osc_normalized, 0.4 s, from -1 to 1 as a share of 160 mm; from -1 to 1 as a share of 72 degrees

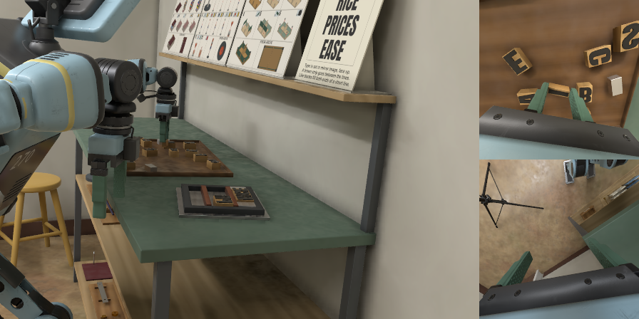R 380 -305 118, 0 0 -100, 0 100 0, 110. L 303 643 54, 0 1 -100, 0 100 1, 41. Base. Camera 625 -1198 410, -3 98 -22, 100 5 8

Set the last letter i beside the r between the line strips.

[0.000, 0.000, 0.000, 0.000, 0.000, 0.000, -1.00, 0.141, -0.323, 0.144, 0.002, -0.004, -0.108, 0.44, 0.000, 0.000, 0.000]
